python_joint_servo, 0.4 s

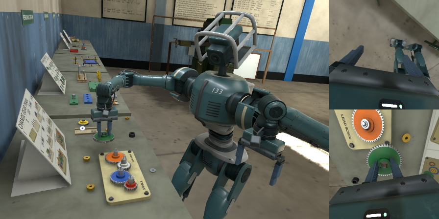R joints 85 50 -84 97 -93 93 -35, 485 -251 104, 0 -1 -100, 99 -15 0, 33. L joints 148 95 -122 132 -75 112 -139, 273 373 208, -1 0 -100, 0 -100 0, 110. Torso joints 400. Base. Camera 908 662 607, -61 -72 -34, -78 61 10
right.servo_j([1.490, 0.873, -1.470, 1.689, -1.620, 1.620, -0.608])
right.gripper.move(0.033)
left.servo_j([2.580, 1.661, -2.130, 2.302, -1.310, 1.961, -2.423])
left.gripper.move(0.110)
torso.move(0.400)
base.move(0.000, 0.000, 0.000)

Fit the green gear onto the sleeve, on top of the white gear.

right.servo_j([1.533, 0.768, -1.474, 1.679, -1.596, 1.648, -1.061])
right.gripper.move(0.021)
left.servo_j([2.585, 1.659, -2.124, 2.299, -1.302, 1.967, -2.422])
torso.move(0.397)
